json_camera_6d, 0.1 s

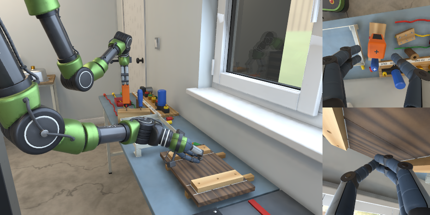R 135 181 830, 68 52 52, -67 17 72, 0, tips 0 -3 145, 12 5 146, -12 6 146. L -205 -152 1303, 0 95 31, -15 -31 94, 61, tips 0 40 146, 12 -39 147, -12 -38 147. Base. Camera 511, 0 -95 -31
{"right": {"position": [0.135, 0.181, 0.830], "rotation": [-0.289, 0.838, -0.463, -0.674, 0.166, 0.720], "gripper": 0.000, "thumb": [0.000, -0.003, 0.145], "index": [0.012, 0.005, 0.146], "middle": [-0.012, 0.006, 0.146]}, "left": {"position": [-0.205, -0.152, 1.303], "rotation": [-0.989, 0.050, -0.139, -0.148, -0.306, 0.941], "gripper": 0.061, "thumb": [0.000, 0.040, 0.146], "index": [0.012, -0.039, 0.147], "middle": [-0.012, -0.038, 0.147]}, "base": [0.000, 0.000, 0.000]}

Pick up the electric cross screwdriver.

{"right": {"position": [0.134, 0.181, 0.830], "rotation": [-0.289, 0.838, -0.464, -0.674, 0.166, 0.720], "gripper": 0.000, "thumb": [0.000, -0.002, 0.144], "index": [0.012, 0.003, 0.146], "middle": [-0.012, 0.004, 0.146]}, "left": {"position": [-0.206, -0.117, 1.314], "rotation": [-0.989, 0.051, -0.139, -0.148, -0.306, 0.940], "gripper": 0.055, "thumb": [0.000, 0.035, 0.145], "index": [0.012, -0.035, 0.146], "middle": [-0.012, -0.034, 0.146]}, "base": [0.000, 0.000, 0.000]}
